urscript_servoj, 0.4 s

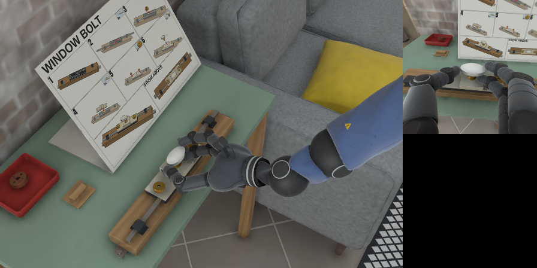R joints 2 122 -48 128 20 -37 -156, 642 -716 87, 87 -28 -41, -31 -95 -1, 44, tips 0 -33 176, 15 42 178, -15 26 176. Torso joints 448. Base. Camera 466 -67 992, 12 -62 -77, -98 -19 0
servoj([0.0364, 2.1318, -0.8300, 2.2356, 0.3549, -0.6388, -2.7300])
rq_move(181)
set_thumb([0.000, -0.033, 0.176])
set_index([0.015, 0.042, 0.178])
set_middle([-0.015, 0.026, 0.176])
set_torso([0.448])
set_base([0.000, 0.000, 0.0000])

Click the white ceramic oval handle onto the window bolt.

servoj([0.0364, 2.1327, -0.8302, 2.2353, 0.3546, -0.6375, -2.7300])
rq_move(143)
set_thumb([0.000, -0.043, 0.176])
set_index([0.015, 0.046, 0.178])
set_middle([-0.015, 0.045, 0.178])
